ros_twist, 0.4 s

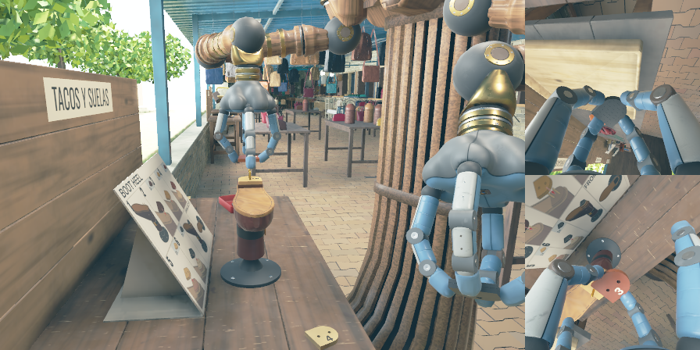R 547 17 281, 1 3 -100, -93 36 0, 45, tips 0 -32 178, 121 0 175, 0 32 178, -120 0 176. L 540 621 230, 45 38 -81, -80 -23 -55, 44, tips 0 31 178, 30 0 178, 0 -33 178, -29 -1 178. Camera 909 852 433, -42 -88 -22, -90 43 0

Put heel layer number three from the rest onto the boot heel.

right_twist: {linear: {x: 0.037, y: 0.098, z: -0.009}, angular: {x: -0.01, y: 0.00, z: 0.01}}
right_gripper: {position: 0.030}
right_thumb: {thumb_x: 0.000, thumb_y: 0.000, thumb_z: 0.000}
right_index: {index_x: 0.000, index_y: 0.000, index_z: 0.000}
right_middle: {middle_x: 0.000, middle_y: 0.000, middle_z: 0.000}
right_ring: {ring_x: 0.000, ring_y: 0.000, ring_z: 0.000}
left_twist: {linear: {x: 0.001, y: 0.001, z: -0.001}, angular: {x: 0.00, y: 0.00, z: 0.00}}
left_gripper: {position: 0.029}
left_thumb: {thumb_x: 0.000, thumb_y: 0.000, thumb_z: 0.000}
left_index: {index_x: 0.003, index_y: -0.001, index_z: 0.000}
left_middle: {middle_x: -0.003, middle_y: 0.002, middle_z: -0.002}
left_ring: {ring_x: -0.002, ring_y: 0.003, ring_z: 0.000}
